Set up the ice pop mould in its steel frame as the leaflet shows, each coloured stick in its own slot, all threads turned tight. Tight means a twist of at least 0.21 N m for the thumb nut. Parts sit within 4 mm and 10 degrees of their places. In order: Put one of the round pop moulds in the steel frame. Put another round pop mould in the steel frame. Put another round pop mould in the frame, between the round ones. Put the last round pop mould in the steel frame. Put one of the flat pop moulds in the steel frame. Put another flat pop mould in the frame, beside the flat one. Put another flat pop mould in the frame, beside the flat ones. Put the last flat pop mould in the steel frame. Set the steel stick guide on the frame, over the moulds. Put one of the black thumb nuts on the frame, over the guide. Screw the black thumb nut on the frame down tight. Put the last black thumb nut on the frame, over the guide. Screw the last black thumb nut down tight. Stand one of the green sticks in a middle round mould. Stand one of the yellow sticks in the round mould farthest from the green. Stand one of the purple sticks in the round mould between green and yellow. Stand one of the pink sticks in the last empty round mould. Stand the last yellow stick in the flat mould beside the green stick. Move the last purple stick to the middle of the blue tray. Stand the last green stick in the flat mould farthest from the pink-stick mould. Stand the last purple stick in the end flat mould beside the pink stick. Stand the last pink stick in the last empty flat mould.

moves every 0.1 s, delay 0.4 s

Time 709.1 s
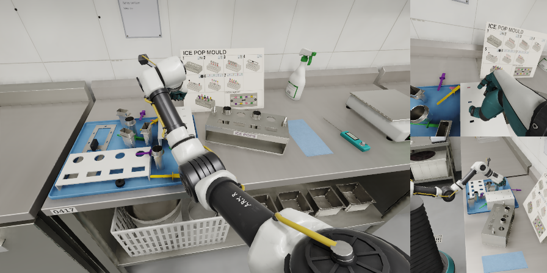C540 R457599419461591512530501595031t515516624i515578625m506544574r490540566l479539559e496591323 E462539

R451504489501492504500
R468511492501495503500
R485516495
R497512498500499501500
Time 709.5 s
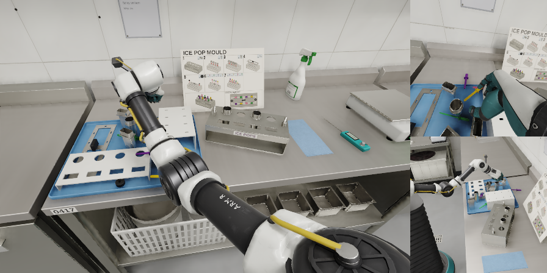C540 R434600415453588509519500598031t515516624i515578625m506544574r490540566l479539559e486587319 E462539

hold
hold
R500498498
hold
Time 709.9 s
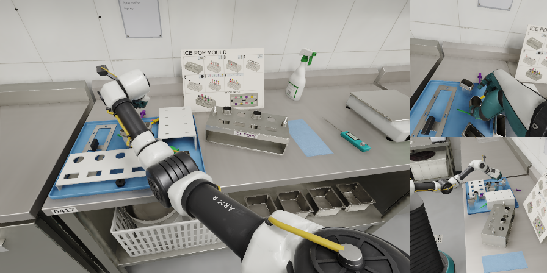C540 R425605413451587506514500599031t515516624i515578625m506544574r490540566l479539559e483586317 E462539

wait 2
R500509499
R500520500
R500525500
R500520499
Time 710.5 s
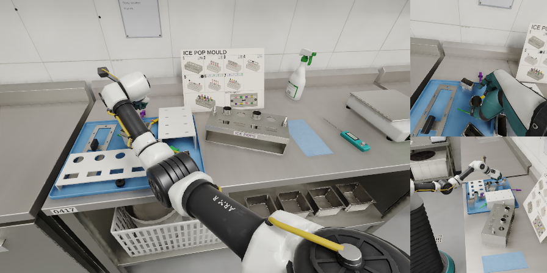C540 R425605413450587506513501599031t515516624i515578625m506544574r490540566l479539559e483586317 E462539

R500512498
hold
hold
Rt500506500i500495500
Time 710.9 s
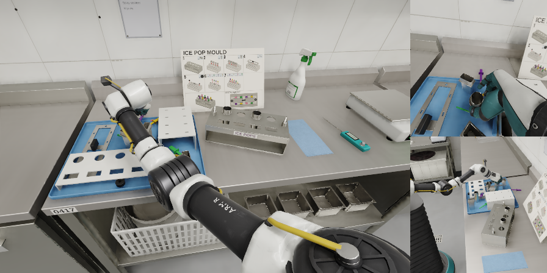C540 R425614414450587506513501599031t515516624i515578625m506544574r490540566l479539559e484589316 E462539

hold
Ri500495500
Rt500504500i500494500
Rt500504500i500494500
Ri500494500
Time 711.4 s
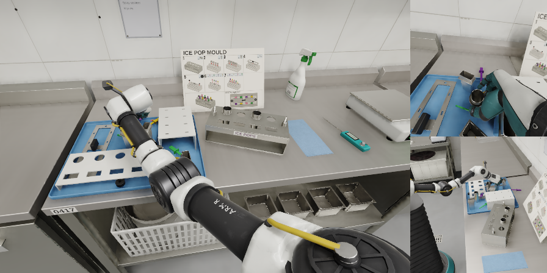C540 R425616414450587506513501599027t515518624i515576625m506544574r490540566l479539559e484589316 E462539

Rt500499500i500498500
Rt500504499i501495499m500500499r500500499
Rt500508498i501491498m500500497r500500497l500500497
Rt501509498
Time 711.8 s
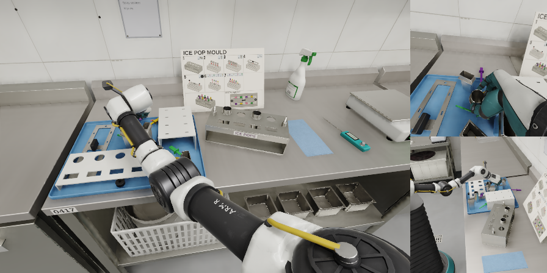C540 R425616414450587506513501599019t515523624i515570626m507544574r490540566l479539559e484589316 E462539

Rt501509498i501491498m500500497r500500497
Rm500500497r500500497l501501498
Rt501509499m500500497l501501498
Ri501490498m500500497r500500497l501501498
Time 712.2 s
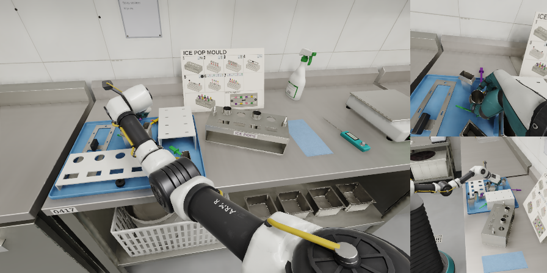C540 R425616414450587506513501599018t515524624i515568625m507544572r490540564l479540558e484589316 E462539

Rm500500497r500500497l500500498
R500496499t501510498m500500497l500500498
R500487499m500500497r500501497l500500498
R502475499501501500500m500500497l500501498
